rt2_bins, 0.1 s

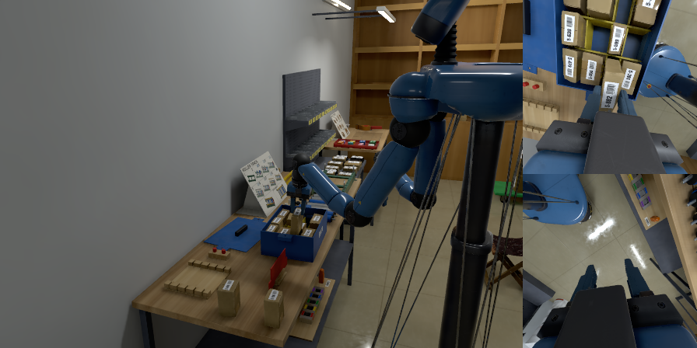R 303 -415 987, 1 -1 -100, 97 -25 1, 53. L 531 34 1063, 11 -9 -99, -98 -20 -9, 33. Base. Camera -124 1406 1700, 50 -82 -30, -86 -51 -2

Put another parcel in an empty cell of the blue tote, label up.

0 128 128 128 128 128 128 111 131 128 122 129 135 127 174 128 128 128
